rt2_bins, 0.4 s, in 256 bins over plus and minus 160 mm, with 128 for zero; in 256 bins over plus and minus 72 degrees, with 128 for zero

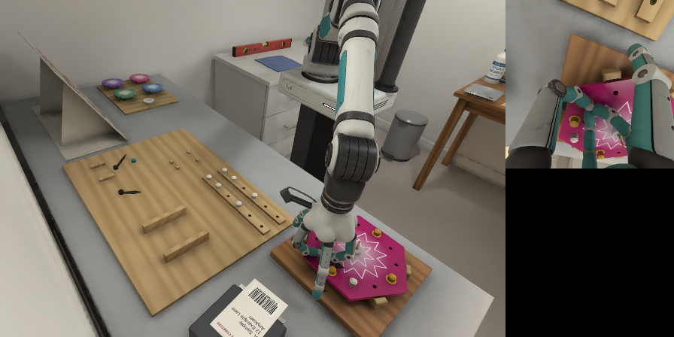R 566 447 853, 0 0 -100, -82 57 0, 9, tips 0 -13 132, 89 -29 145, 7 10 132, -8 11 132, -89 -29 145. Base. Camera 975 635 1378, -56 -57 -60, -75 65 8

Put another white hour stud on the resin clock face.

0 127 128 126 128 128 128 243 128 116 137 128 128 128 134 137 136 121 138 136 128 128 128 128 128 128
